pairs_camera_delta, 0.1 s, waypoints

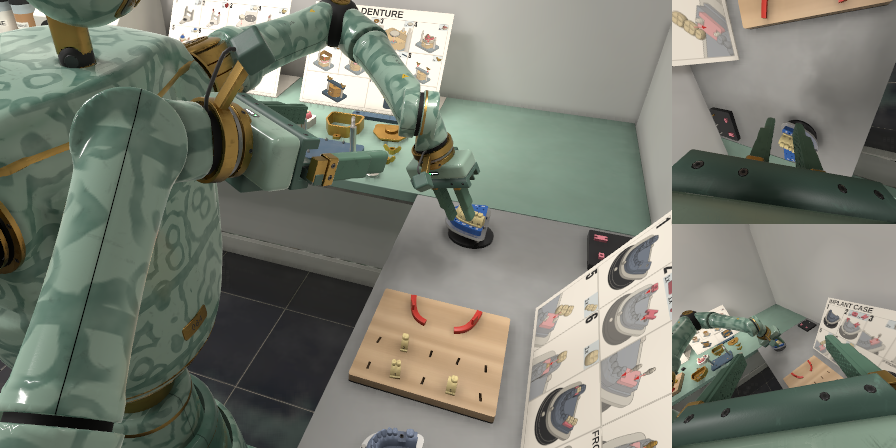R -4 -88 551, 70 -14 70, 66 49 -57, 110. L 224 -21 990, 43 75 50, -73 -3 68, 26. Base. Camera 1533, 0 -82 -58

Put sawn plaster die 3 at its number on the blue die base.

R: position x=+0 y=+0 z=+0 | L: position x=-34 y=+44 z=-56 rotation rx=-19.4 ry=-22.2 rz=-15.9 grip=+6 | base forward=+0 left=+0 turn_left=+0.0
